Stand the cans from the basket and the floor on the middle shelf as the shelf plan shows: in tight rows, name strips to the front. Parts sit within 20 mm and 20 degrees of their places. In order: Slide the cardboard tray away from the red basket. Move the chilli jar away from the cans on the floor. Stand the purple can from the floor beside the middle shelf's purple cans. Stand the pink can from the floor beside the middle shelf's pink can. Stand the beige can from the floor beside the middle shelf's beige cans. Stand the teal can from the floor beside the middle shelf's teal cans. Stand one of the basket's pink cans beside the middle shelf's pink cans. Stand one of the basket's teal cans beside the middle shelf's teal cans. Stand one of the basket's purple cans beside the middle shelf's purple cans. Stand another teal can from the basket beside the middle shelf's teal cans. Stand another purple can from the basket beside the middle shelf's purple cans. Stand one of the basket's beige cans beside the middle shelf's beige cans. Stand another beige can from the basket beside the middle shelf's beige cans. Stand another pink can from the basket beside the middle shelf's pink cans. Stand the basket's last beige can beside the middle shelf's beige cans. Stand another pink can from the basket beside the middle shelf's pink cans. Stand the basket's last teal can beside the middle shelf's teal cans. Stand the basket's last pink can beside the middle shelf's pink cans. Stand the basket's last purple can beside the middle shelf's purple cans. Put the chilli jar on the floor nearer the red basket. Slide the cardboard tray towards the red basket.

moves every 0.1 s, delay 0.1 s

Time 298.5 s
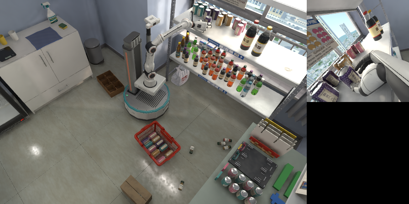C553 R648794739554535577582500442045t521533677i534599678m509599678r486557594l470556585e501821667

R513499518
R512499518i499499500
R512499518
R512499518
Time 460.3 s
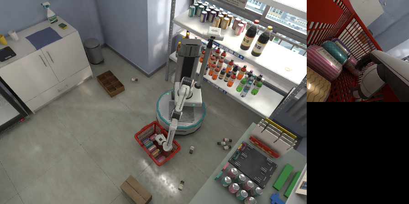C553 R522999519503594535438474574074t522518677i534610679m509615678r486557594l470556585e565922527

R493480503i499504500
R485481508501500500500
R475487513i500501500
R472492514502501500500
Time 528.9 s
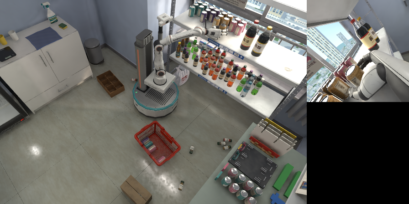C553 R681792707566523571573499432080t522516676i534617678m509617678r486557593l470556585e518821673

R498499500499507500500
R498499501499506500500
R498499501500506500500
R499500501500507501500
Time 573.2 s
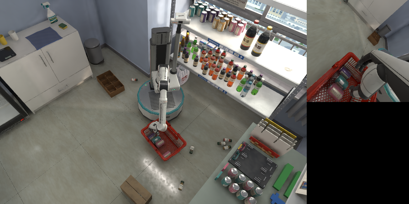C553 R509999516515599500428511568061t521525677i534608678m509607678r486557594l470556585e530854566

R493497496498489504500t500502500i500494500m500495500
R494496496498489504500t500502500i500496500m500496500
R495495496498489505500t500503500
R496495496498489505500t500504499i500497499m500498499r500500499l500500499
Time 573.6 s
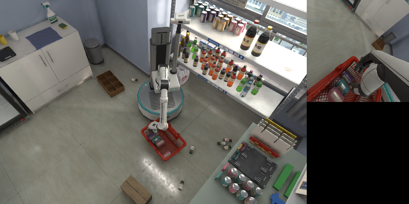C553 R505997514509600499417508555048t521531677i534599678m509600678r486557594l470556585e532852567

R497494495498488504500t499500500i500500499m499500500r499500500l500499500
R498493494499488503500t500501500i500501500
R500493494499488503500r500500501
R501492494498487503500
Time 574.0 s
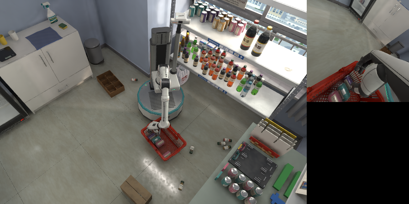C553 R504995512505600499408505539045t521533676i534599678m508599678r485557594l470555585e534848569

R502492494498488503500m501500500l500501500
R503493494498488503500
R504493494499487502500
R505493495499487502500l501500500
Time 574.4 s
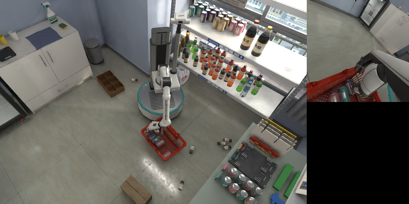C553 R505992509501600497402502520044t521534676i534600678m509599678r486557594l469556585e536844571

R506493496499488502500
R507493496499488501500
R508493496499487501500
R509494496499488501500
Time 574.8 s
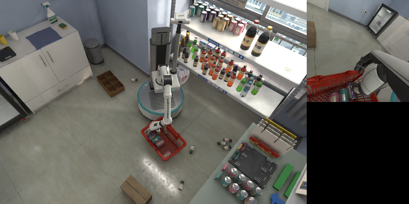C553 R508989506500600496400500500044t521534676i534600678m509599678r486557594l470556585e538840573

R510495497500488501500
R510496498500488501500
R511497498500488500500
R512498498500488500500
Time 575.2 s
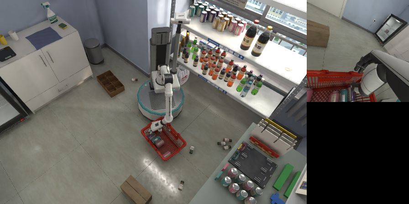C553 R512988505499600496402498481044t521534676i534600678m509599678r486557594l470556585e540837575

R512499499500488500500
R512500500500488500500
R512501500500489500500
R513502501501489500500
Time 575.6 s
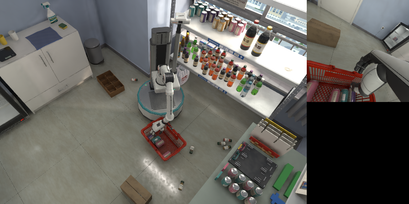C553 R517988504499600497407498464044t521534676i534600678m509599678r486557594l470556585e542836576

R513504501501490500500
R512506501500490500500
R511510502501491499500
R510511502501492499500
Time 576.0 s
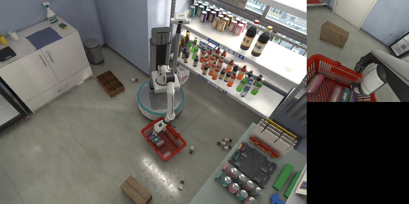C553 R523990505499600498414498449044t521534676i534600678m509599678r486557594l470556585e543836575

R510514501500492499500
R509517501500493500500
R507521501501495500500
R505524500500497500500
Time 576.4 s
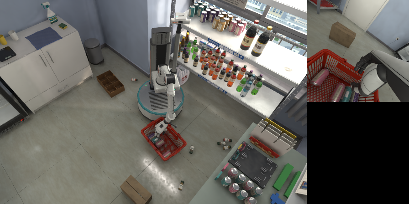C553 R527998505499600500420499440044t521534676i534600678m509599678r486557594l470556585e545842573

R503530500500498499500
R501536500
R500540501
R500542501
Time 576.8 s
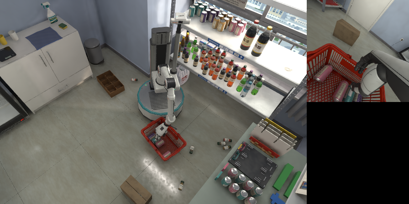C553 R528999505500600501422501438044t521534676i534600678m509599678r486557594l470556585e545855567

R500541500
R500542500
R500534501
R500524501
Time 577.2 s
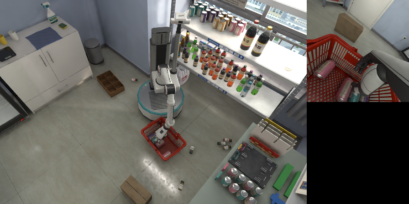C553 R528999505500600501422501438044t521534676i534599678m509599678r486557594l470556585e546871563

R500512499
hold
hold
hold
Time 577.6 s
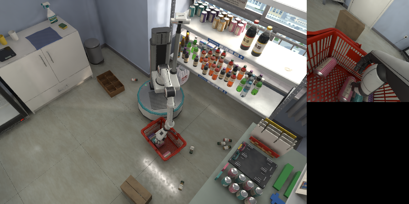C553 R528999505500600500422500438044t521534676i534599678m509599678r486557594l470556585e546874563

R500508500
R500517500
R500523500
R499522498
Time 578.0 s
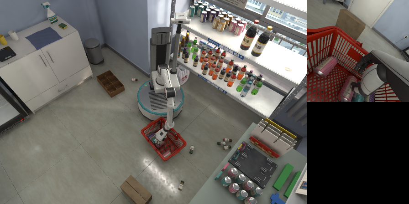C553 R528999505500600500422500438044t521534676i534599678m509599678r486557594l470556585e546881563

R496517496
R493511493
R491505491
R490502492
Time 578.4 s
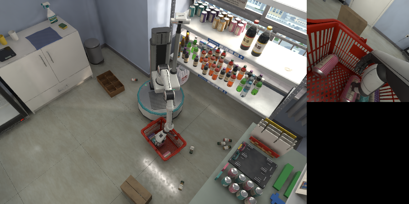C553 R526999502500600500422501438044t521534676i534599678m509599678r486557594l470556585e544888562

R490499492
R490499492
R489499491
R488499491m500503500
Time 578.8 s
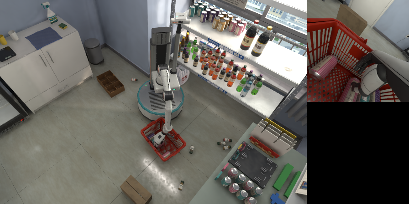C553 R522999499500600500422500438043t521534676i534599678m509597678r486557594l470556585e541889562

R488499491500500500500
R488499490m499504500
R486498488
R484498488m500505501
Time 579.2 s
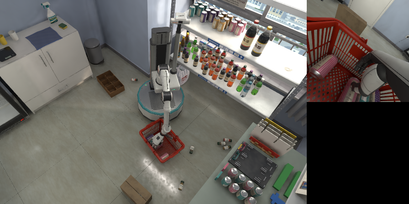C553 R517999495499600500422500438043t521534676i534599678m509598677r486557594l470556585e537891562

R482498486
R481498484
R482498485
R486498488
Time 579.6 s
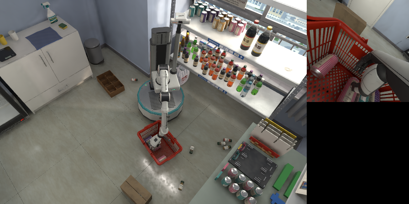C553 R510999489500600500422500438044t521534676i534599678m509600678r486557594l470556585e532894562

R491498493
hold
hold
hold
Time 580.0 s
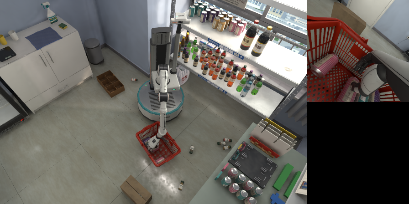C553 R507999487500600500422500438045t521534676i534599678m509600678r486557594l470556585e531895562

R504495504
R509490508
R510482508m500499500
R508474506m500498500
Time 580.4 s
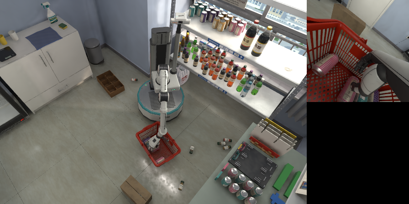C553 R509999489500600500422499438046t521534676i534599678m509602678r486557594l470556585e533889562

R506462505
R504453504m500498500
R502447502
R502446503t500497500i500503500m500503500
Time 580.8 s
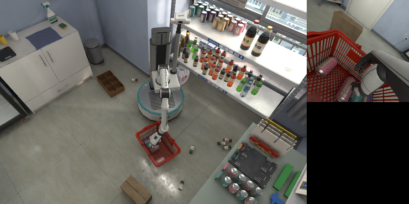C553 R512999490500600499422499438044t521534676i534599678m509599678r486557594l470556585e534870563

R503445503t500491500i500508500m500509500
R503448503t500486500i500513500m500514500
R502462503t500486500i500513500m500513500
R501476503501502499500i500509500
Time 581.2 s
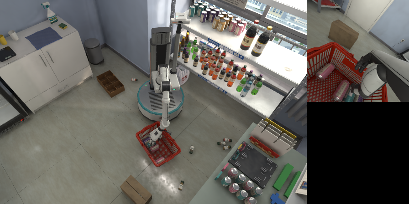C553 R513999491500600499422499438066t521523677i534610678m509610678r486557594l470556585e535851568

R500485503501503499500
R500488503500503499500
R500491503500505499500
R500494504500506499500
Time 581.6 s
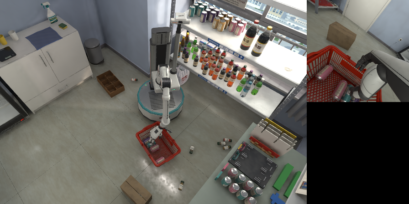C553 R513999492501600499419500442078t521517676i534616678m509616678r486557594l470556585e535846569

R500497504499506499500
R500499504499507498500
R499501504499508498500
R499502504499508499500
